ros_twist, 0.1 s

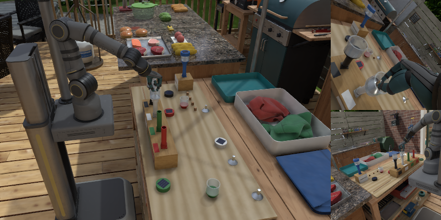R 389 -45 245, 1 -2 -100, 97 25 0, 1, tips 13 30 104, 14 49 105, 5 38 53. Base. Camera 220 -1162 872, 16 82 -55, 98 -19 0

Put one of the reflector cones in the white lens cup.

twist: {linear: {x: 0.001, y: 0.004, z: 0.021}, angular: {x: 0.00, y: 0.00, z: 0.00}}
gripper: {position: 0.001}
thumb: {thumb_x: -0.005, thumb_y: -0.035, thumb_z: 0.010}
index: {index_x: -0.001, index_y: 0.031, index_z: 0.010}
middle: {middle_x: 0.000, middle_y: 0.000, middle_z: 0.000}
cmd_vel: {linear: {x: 0.000, y: 0.000}, angular: {z: 0.00}}
